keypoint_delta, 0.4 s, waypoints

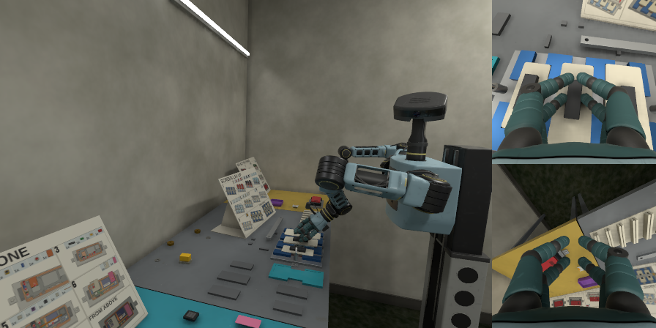R 528 359 1512, -13 98 12, -69 0 -72, 12, tips 19 -14 131, 19 14 131, -19 14 131, -19 -14 131. L 239 468 1096, -73 67 14, 19 0 98, 2, tips 19 11 129, 19 -8 127, -19 -18 130, -19 18 130. Base. Camera 521, 0 15 99, 100 -2 0

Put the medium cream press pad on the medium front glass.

R500500500497500496503500503i500500500m500500500r500500500 L499502501499499496501499505t500500500m500511496r500489496 B500500500
